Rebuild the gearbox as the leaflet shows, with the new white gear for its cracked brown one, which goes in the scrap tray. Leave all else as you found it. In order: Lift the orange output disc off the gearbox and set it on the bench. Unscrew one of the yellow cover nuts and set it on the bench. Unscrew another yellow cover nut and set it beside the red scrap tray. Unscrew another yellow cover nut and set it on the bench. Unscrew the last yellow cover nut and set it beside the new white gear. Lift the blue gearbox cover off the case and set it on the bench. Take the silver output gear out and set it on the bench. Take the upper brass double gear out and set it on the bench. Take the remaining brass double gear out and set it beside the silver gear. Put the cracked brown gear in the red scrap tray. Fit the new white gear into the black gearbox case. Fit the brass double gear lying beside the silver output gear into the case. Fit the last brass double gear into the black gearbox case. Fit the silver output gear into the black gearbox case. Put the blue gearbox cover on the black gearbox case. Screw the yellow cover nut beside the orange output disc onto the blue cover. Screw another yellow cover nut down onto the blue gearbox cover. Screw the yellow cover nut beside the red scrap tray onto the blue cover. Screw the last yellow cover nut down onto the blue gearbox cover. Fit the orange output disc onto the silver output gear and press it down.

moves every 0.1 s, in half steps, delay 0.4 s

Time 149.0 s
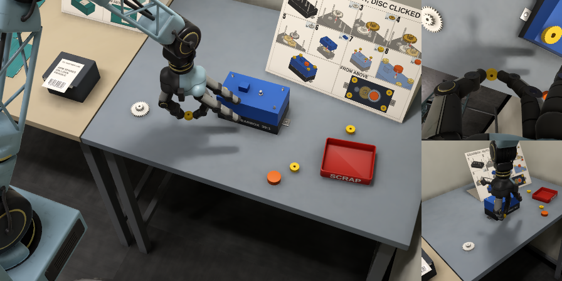C553 R465797490500600500598500478020t500477676i530625657m500520678r470627655e415636443

R500530500
R500516500
hold
hold
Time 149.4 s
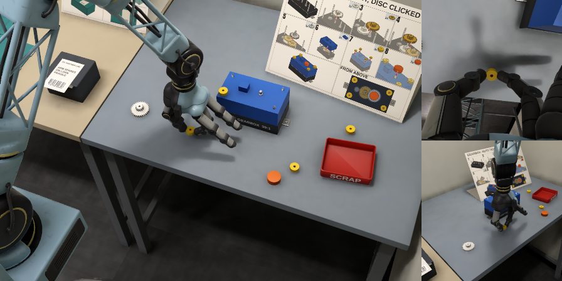C553 R465813489499600500595501469020t500477676i530625657m500520678r470627655e422644452

Rt500507498i500501499m500489496
Rt500502499m500496499
Rt500499500i500501500m500501500
hold
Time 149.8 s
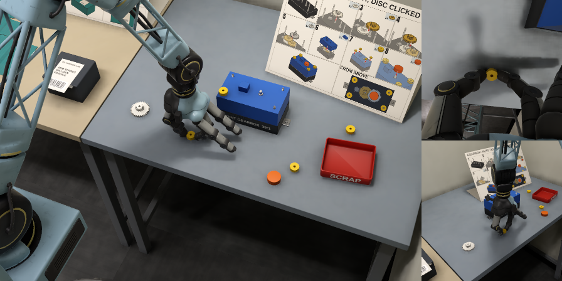C553 R465816489500600500595500470019t500478675i530625657m500520678r470627655e423645453

Rt500499500
Rt500499500i500500501m500500499
Rt500496500i500497503m500502500
Rt500492500i500499501m500506500
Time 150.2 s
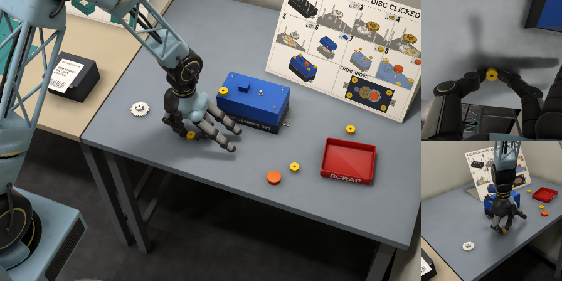C553 R465816489500600500595500470023t500476676i530624657m500522678r470627655e423645453

Rt500491500m500507500r500499501
Rt500492500i500503497m500505500
Rt500494500m500502500r500498501
Rt500498500i500505496r500499501
